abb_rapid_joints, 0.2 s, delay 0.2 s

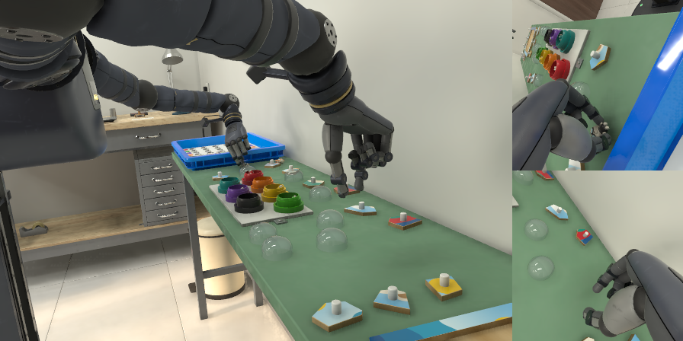R joints 107 82 -115 122 75 -47 21, 471 -310 137, 0 0 -100, 91 42 0, 12, tips 15 28 124, 15 66 125, 7 44 74, -10 41 66, -21 39 60. L joints 54 59 -55 48 113 -94 -138, 514 483 19, 28 -13 -95, 42 91 0, 5, tips 15 -32 124, 15 -61 126, 7 -44 71, -9 -40 63, -21 -39 57. Torso joints 665. Base. Camera 179 -829 301, 27 94 -22, 95 -30 -8
T_ROB_R: MoveAbsJ [107.2,81.8,-115.0,122.2,75.4,-46.8,20.5], vmax, fine, tool0;
T_ROB_R: g_MoveTo 12.2;
T_ROB_R: Set_thumb [14.9,27.6,124.2];
T_ROB_R: Set_index [15.0,65.9,125.5];
T_ROB_R: Set_middle [6.7,43.7,74.3];
T_ROB_R: Set_ring [-10.0,40.6,66.3];
T_ROB_R: Set_little [-21.1,38.9,59.7];
T_ROB_L: MoveAbsJ [54.3,58.6,-55.5,47.7,112.9,-94.0,-137.7], vmax, fine, tool0;
T_ROB_L: g_MoveTo 5.0;
T_ROB_L: Set_thumb [15.1,-32.3,124.4];
T_ROB_L: Set_index [15.5,-60.9,125.6];
T_ROB_L: Set_middle [6.8,-43.6,70.8];
T_ROB_L: Set_ring [-9.5,-40.1,62.9];
T_ROB_L: Set_little [-21.1,-39.1,56.7];
Set_torso [665.2];
Set_base [0.0,0.0,0.0];

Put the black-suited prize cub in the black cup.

T_ROB_R: MoveAbsJ [107.2,81.7,-115.0,122.1,75.5,-46.8,20.5], vmax, fine, tool0;
T_ROB_R: g_MoveTo 12.7;
T_ROB_R: Set_thumb [15.2,27.9,124.6];
T_ROB_R: Set_index [15.0,66.0,125.4];
T_ROB_R: Set_middle [6.6,43.7,74.5];
T_ROB_R: Set_ring [-10.1,40.7,66.5];
T_ROB_R: Set_little [-20.8,38.8,59.6];
T_ROB_L: MoveAbsJ [55.4,62.1,-55.0,64.1,112.4,-94.1,-120.4], vmax, fine, tool0;
T_ROB_L: g_MoveTo 0.0;
T_ROB_L: Set_thumb [15.2,-38.3,122.6];
T_ROB_L: Set_index [16.4,-54.1,123.9];
T_ROB_L: Set_middle [6.8,-43.7,67.3];
T_ROB_L: Set_ring [-10.0,-40.6,60.7];
T_ROB_L: Set_little [-20.4,-40.0,55.2];
